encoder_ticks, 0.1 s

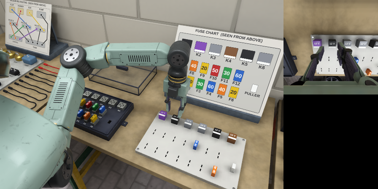R joints -27 111 80 100 67 96 -77, 654 -216 75, -1 1 -100, 2 -100 -1, 40. Torso joints 584. Base. Camera 80 -411 675, 65 39 -65, 47 -88 -5
1739,3314,2958,3188,2809,3139,1172,40,584,0,0,2048

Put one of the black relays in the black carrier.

1745,3301,2975,3195,2827,3119,1167,40,584,0,0,2048
